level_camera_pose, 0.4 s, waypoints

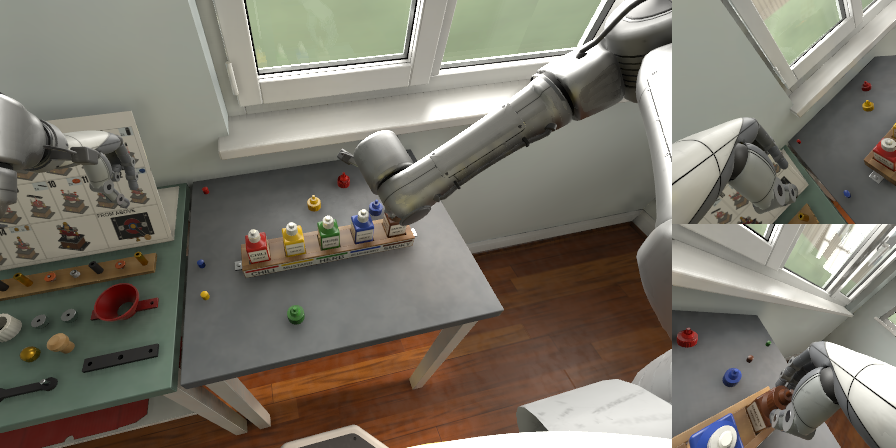R 138 545 486, 0 100 0, 71 0 71, 27, tips 15 29 134, 25 72 135, 7 71 135, -11 47 60. L -357 407 398, 0 100 0, 2 0 -100, 13, tips 15 -30 134, 16 -71 135, 7 -47 80, -11 -44 71. Base. Head -13 51. Camera 657, 0 78 63, 100 0 0
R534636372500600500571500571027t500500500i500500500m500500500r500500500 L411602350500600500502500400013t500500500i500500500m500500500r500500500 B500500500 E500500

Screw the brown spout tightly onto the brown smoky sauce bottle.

R535637372500600500571500571030t500499500i500502500m500502500 L411602350500600499503499400014i501501500r500500499
